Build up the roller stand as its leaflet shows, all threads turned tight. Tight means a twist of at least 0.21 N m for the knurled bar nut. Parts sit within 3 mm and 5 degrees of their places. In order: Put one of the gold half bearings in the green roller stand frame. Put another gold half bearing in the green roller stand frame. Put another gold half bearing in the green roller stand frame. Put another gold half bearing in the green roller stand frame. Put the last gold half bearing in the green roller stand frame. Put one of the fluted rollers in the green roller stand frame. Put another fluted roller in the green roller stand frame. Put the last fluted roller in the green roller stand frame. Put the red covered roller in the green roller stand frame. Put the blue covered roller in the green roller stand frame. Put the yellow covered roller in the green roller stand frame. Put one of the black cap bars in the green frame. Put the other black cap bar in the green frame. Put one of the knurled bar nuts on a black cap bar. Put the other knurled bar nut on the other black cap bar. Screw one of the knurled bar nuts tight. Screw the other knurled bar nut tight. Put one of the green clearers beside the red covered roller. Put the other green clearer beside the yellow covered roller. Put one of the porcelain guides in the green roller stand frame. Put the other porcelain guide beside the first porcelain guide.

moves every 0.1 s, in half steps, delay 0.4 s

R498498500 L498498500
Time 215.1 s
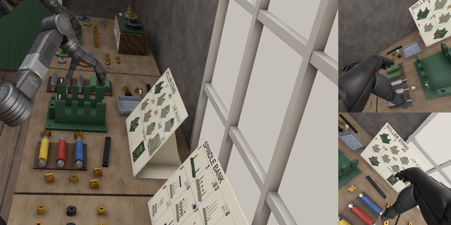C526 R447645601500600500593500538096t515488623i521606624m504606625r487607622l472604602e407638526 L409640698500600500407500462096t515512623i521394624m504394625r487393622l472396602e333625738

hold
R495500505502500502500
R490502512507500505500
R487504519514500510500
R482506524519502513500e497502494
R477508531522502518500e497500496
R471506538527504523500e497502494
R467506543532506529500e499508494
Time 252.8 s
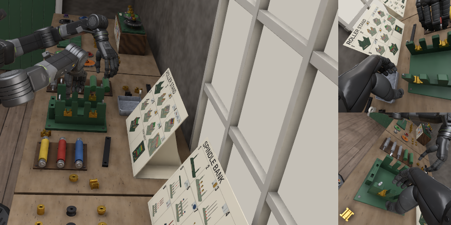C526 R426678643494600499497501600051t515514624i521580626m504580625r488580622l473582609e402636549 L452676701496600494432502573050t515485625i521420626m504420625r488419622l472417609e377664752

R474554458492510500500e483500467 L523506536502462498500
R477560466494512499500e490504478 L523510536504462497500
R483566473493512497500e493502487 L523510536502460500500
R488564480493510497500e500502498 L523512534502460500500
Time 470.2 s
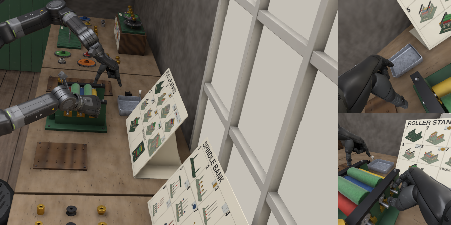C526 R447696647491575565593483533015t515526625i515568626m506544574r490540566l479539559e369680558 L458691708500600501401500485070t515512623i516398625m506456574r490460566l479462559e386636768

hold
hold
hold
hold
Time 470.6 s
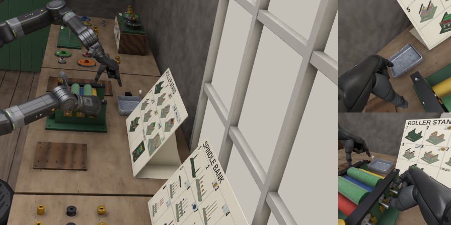C526 R447696647491575565593483533015t515526625i515568626m506544574r490540566l479539559e369680558 L458691708500600501401500485070t515512623i516398625m506456574r490460566l479462559e386636768

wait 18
R499496486 L507498507t500494501i499502500
R503490471 L515498515t500488501i499507500
R505474460e492486489 L525500526t500485501i500511500
R502456467498500500500 L535502532t500487500
R488440500492502500500 L542502539t500488500i500509500
R472436544485504499500 L547502544t500487500i500512500
R458440579479506496500 L549504546t500487500i500512500
R451450597475506497500 L552506547t500489500i500511500
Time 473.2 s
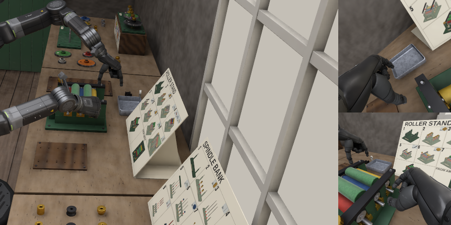C526 R448694642490575565593483533015t515526625i515568626m506544574r490540566l479539559e368679557 L462691711500600500401500485054t515500624i515407626m506456574r490460566l479462559e386637768

R447460606475506497500e547434552 L551506545t500491500i500512500
R447468606475508499500e546432560 L549506546500498498500t500499500i500501500
R445474606477508498500 L549506544t501491498i501512497m500500499r500500499l500499499
R445482606477506498500 L549506544t501500500i500504500m500500501r499500500l500499500
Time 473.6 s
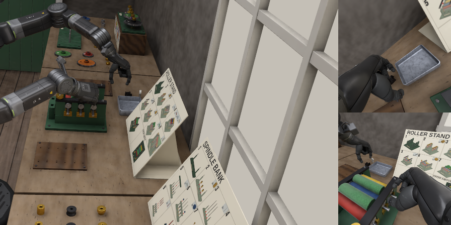C526 R443682648493581558593485532015t515526625i515568626m506544574r490540566l479539559e370669558 L472692719499600501401499485031t515485624i515420626m506456574r490460566l479462559e387640769

R443490607475506499500 L549512544t500497500m500500501e521520474
R443498607475508499500 L547516542t500491498i500508498m500500499r500500499e521520472
R445510606476508501500 L539520533500500498500t502474492i503524491m500500497r500500497l500500498
R448524601476506501500e522458624 L527524525t500501500i500501500m500500501r500500501l500501500
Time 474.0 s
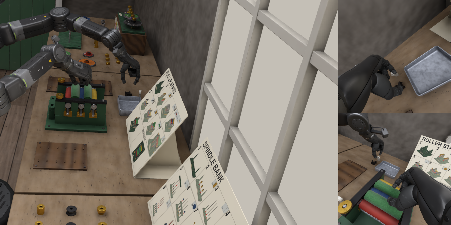C526 R433675669497590543595489530015t515526625i515568626m506544574r490540566l479539559e380656570 L483694729500600500401500484019t515477624i516430625m506456574r490460566l479461559e390644766

R451542595476506501500 L515522513t499510503i498489503m500500502l500500501
R455562582478506500500 L503518504i498486504r500500502
R465584562478506500500 L499510496
R477590541478506500500
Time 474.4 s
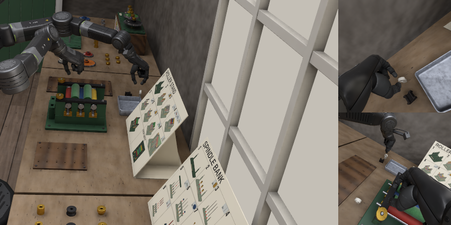C526 R421676691500597526596493527015t515526625i515568626m506544574r490540566l479539559e388644594 L493698738500600500401500484000t516464621i516444622m506457573r490460564l479461559e394648762

R488580521484506499500e501522561
R493560507490504500500
R496530501
R498510498
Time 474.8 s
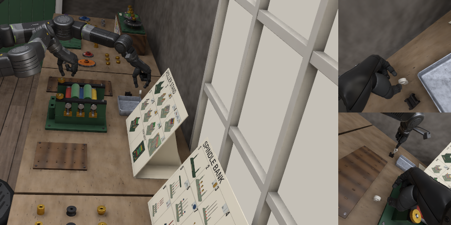C526 R413689708500600509597498523015t515526625i515568626m506544574r490540566l479539559e391642618 L495702740500600500401500484013t515473624i515433625m506456575r490460566l478461560e395651760

hold
hold
hold
hold
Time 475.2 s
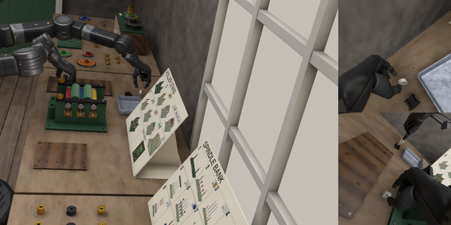C526 R411702711500600500598500520015t515526625i515568626m506544574r490540566l479539559e391645626 L495702740500600500401500484014t515474624i515433625m506456575r490460566l478461560e395651760

R497496496
hold
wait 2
R500514498500496500500e506524499
R499530496500492500500e511546492
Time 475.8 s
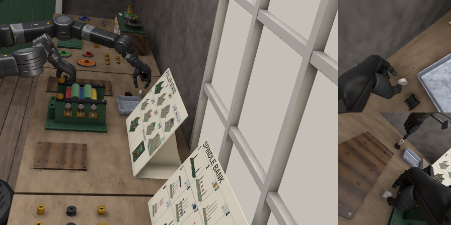C526 R411702711500600500598500520015t515526625i515568626m506544574r490540566l479539559e391646626 L495702740500600500401500484014t515474624i515433625m506456575r490460566l478461560e395651760

R499538496e511550492 L498498498
R500534498e507544497
R498520498e504528501
hold
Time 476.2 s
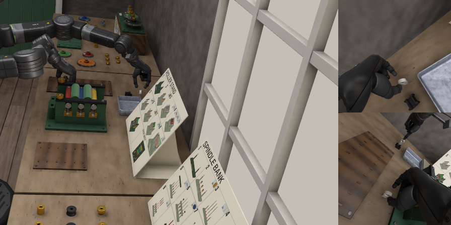C526 R411704711500600500598500522015t515526625i515568626m506544574r490540566l479539559e391647626 L495702740500600500401500484014t515474624i515433625m506456575r490460566l478461560e395651760

R498498498
hold
hold
hold
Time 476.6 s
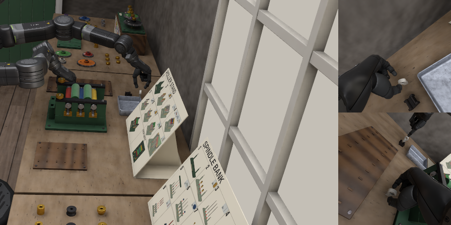C526 R411710711500600500597500524015t515526625i515568626m506544574r490540566l479539559e393656625 L495703740500600500401500484014t515474624i515433625m506456575r490460566l478461560e395651760

Rt500506500i500494500
hold
Rt500505500i500493500
Rt500505500i500493500
Rt500505500i501493500
Rt500505500i501493500
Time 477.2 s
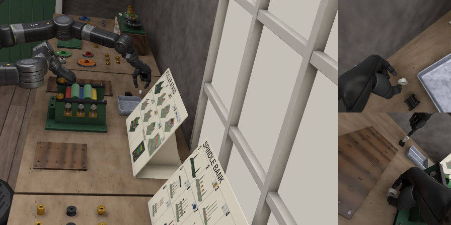C526 R411710711500600500597500524010t515529625i515565626m506544574r490540566l479539559e393656625 L495702740500600500401500484014t515474624i515433625m506456575r490460566l478461560e395651760

Rt500505500i501493499
Rt500505500
R498486498t501503499i501495499 L498498498500502500500
R498466498t501507497i501492497m500500499r500500498l500500499 L498498498500506500500
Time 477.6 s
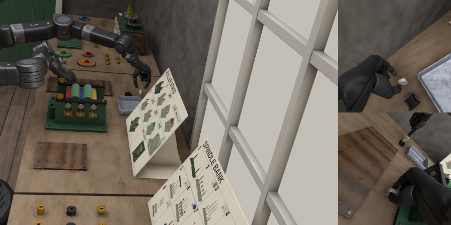C526 R411710711500600500597500524000t515535625i516556626m506544574r490540566l479539559e393656625 L495702740500600500401500484014t515474624i515433625m506456575r490460566l478461560e395651760

R497440494496502501500t501511496i502487496m500500497r500500497l500500497 L498498498500508500500
R498414488493504503500t501513495r500500497 L496498499500512500500
R496396476489504506500t502512496i502488496m500500497r500500497l501500497e483424497 L495500497500514500500
R495392464487506509500m500500497r500500497e471394489 L498500498500516500500
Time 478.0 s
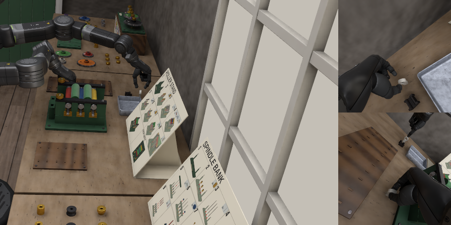C526 R411709711500600500597500524000t515537625i516553626m506544574r490540566l479539559e393655625 L495703740500600500401500485014t515474624i515433625m506456575r490460566l478461560e395651760

R493394451487506509500i502489496m500500497r500500497l500501498e467398476 L498504498502514500500
R490402439489506508500m500500497r500500497l500500498e465412468 L498512498500508500500
R492414424489508508500e467428457 L498518498500504500500
R489432412489508508500i501491497m500500497r500501497l500501498e475452444 L498524498
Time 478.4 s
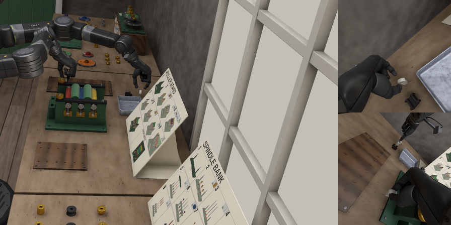C526 R411691707496600494598505521000t514537624i517551626m506544570r490540562l479539556e391646625 L495703740500600500400500494014t515474624i515433625m506456575r490460566l478461560e395652761

R490468406487506509500e486478438 L498522498
R489518410488506510500i501492497m500500497l500501498 L498518498
R492564428488506510500m500501498r499501499 L496512499
R495592454489506508500 L498504498
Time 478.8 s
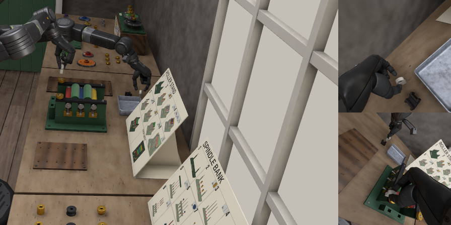C526 R409672693490599486598512515000t514536625i517550625m506544567r490540559l479540554e384626618 L495706740500600500400500500014t515474624i515433625m506456575r490460566l478461560e395655762

R496590478491506506500
R497572493493504505500t503514496m500501499r500501499l500501499
R498546498
hold
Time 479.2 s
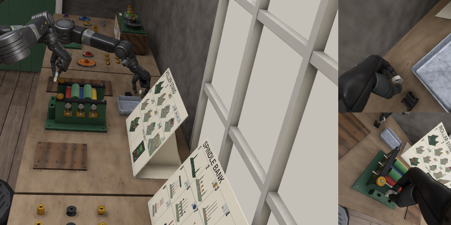C526 R408678676483596479598520510000t514536625i517550625m506544564r490541557l479541551e383625605 L495710740500600500400500500014t515474624i515433625m506456575r490460566l478461560e395657762

R498502498500500500500
hold
hold
R500500498500502502500
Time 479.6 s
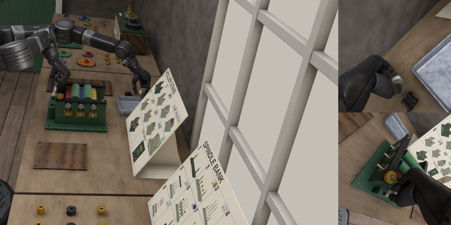C526 R407692675479595475597523506000t515535625i517550625m506545563r490542556l478542551e387633606 L495710740500600500400500500014t515474624i515433625m506456575r490460566l478461560e395657762

R502504498501504508500
R503508495500506512500
R501508496500504510500
R499506496e502502502
R498504500t504515495i501493497r500501500e501498504
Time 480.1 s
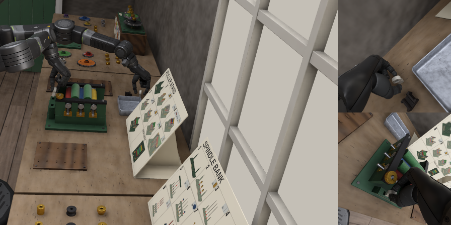C526 R408692675478594476597524506000t515535625i517550625m506546563r490542556l478542551e387633606 L495710740500600500400500500014t515474624i515433625m506456575r490460566l478461560e395657762

R501502506502500498500
R500500502507500495500
R495500495514500489500
R492502489519500482500t503511497i501496499
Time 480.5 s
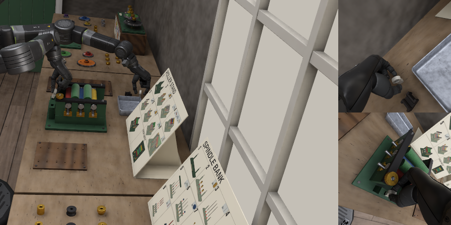C526 R408694674472593476595530503000t515536625i517550625m506546563r490542556l478542551e388635606 L495711739500600500400500500014t515474624i515433625m506456575r490460566l478461560e395657762

R490504488521500480500t502510497i500497499m500499501l500500501
R490504488523500479500t501508498i500498499m500499502r500499501l501499502
R490504488521500482500t502508498m500499503r500499502
R490506490519500484500t502509497r500499502l501499502
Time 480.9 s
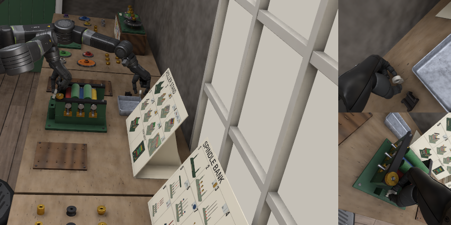C526 R408695675477596482597524505000t515536625i517550625m506546562r490543556l478542550e387635604 L495710740500600500400500500014t515474624i515433625m506456575r490460566l478461560e395657762

R493506493512500490500m500500502
R495506497r500500501
Rl500500501
R498500498
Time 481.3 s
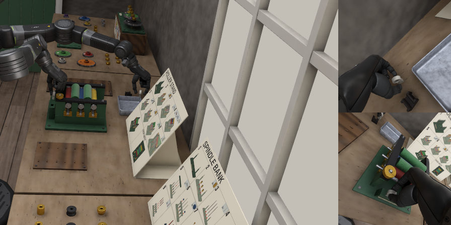C526 R407696673491600497599510508000t515535625i517551625m506544565r490542558l479541552e386636594 L495710739500600500400500500014t515474624i515433625m506456575r490460566l478461560e395657762

hold
hold
Rt500505499i500499500 Lt500494500i500504500
Rt499500500i500501500
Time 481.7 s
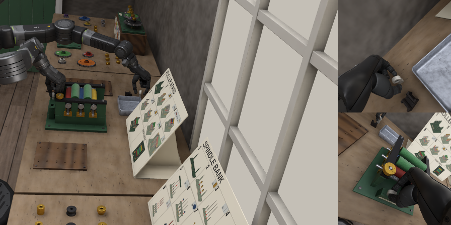C526 R406697673494600501599506508000t515535625i517551625m506544566r490542559l479541554e386638591 L495710740500600500400500500014t515474624i515433625m506456575r490460566l478461560e395657762

Rt500499500 Lt500495500i500504500
Rt501498500i500501501 Lt500495500i500504500
Rt501499500i500503501 Lt500496500i500504500
Rt500498499i499504501 Lt500496500i501505500
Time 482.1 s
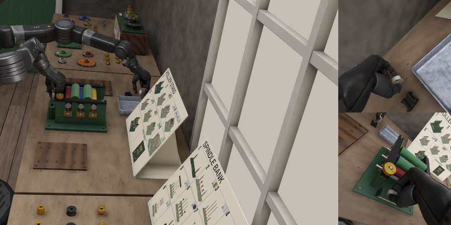C526 R406697673494600501599506508000t515535625i517551626m506544566r490542559l478541554e386638591 L495710740500600500400500500010t515471624i515435625m506457575r490460566l478461560e395657762

Rt500493499i498512500m500499503r500500502l500500502 Lt500495500i501505500
Rt500491500i498513500m500499505r500499505l501498503 Lt500495500i501505500
Rt500495500i499510499m500500502 Lt500495500i500505500
Rt500499500m500500502r500498503l501499503 Lt500499500i500503500
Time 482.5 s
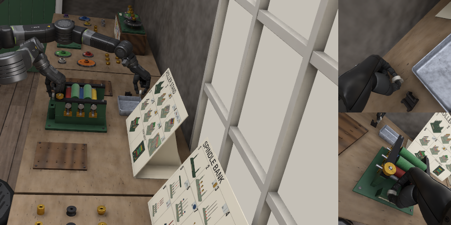C526 R406697673494600501599506508001t515533625i517553626m506544566r490542559l478541554e386638591 L495710740500600500400500500002t515465624i516440625m506457575r490460566l478461560e395657762

Rt500503500m500500502r500500502l500500502 Lt500496498i500504498m500500499r500500499
Rm500499503r500500502 Lt501492497i502507497m500500497r500500497l500500498
R498490498m500500502l500500501 L496488499t501491497i501508497l501500497
R498474498m500500502l500500501 L495466497t501491497i501508497m500500497r500500497
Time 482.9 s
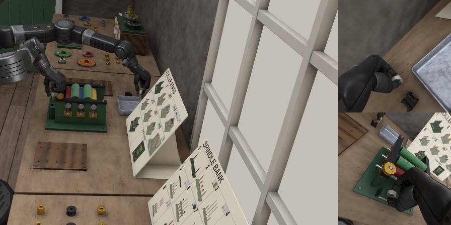C526 R406697673494600501599506508014t515525624i515565626m506544570r490541564l479539557e386638591 L495710740500600500400500500000t515461625i516444626m506457575r490460566l478461560e395657762

R499450496i500499500e487474494 L485444487502498502500t501490497i501509497m500500497r500500497l501499498e502492498
R502428491e482464489 L465428464505496503500t501489497i502510497m500500497r500500497l500500498e490452502
R513420473500500498500e477470476 L445426447505494505500t502489496i502511496m500500497r500500497l500500498
R527426450e473482454 L433428437505494505500m500500497r500500497l500500498
